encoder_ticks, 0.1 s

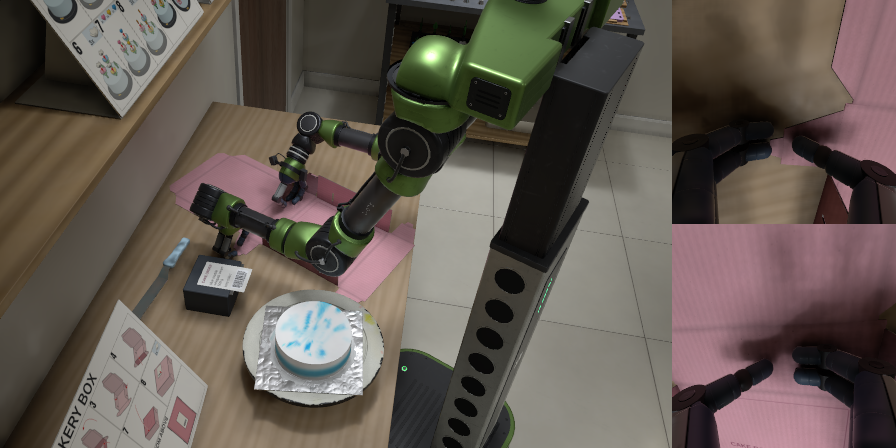R joints -7 18 69 51 -82 92, 569 -49 2, 0 19 -98, -1 -98 -19, 18, tips 0 -19 129, 12 16 129, -12 16 129. L joints 4 17 72 42 -92 86, 568 175 0, 1 -4 -100, -1 -100 4, 18, tips 0 16 127, 12 -18 130, -12 -19 131. Torso joints 668. Base. Camera -281 1068 1221, 38 -63 -68, -83 -56 5
1968,2253,2830,2627,1115,3096,18,0,-19,129,12,16,129,-12,16,129,2093,2243,2866,2529,1002,3026,18,0,16,127,12,-18,130,-12,-19,131,668,0,0,2048

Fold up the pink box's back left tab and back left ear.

1972,2257,2804,2639,1120,3078,23,0,-20,129,12,21,134,-12,22,134,2079,2242,2868,2513,1011,3037,21,0,21,131,12,-19,131,-12,-18,131,667,0,0,2048
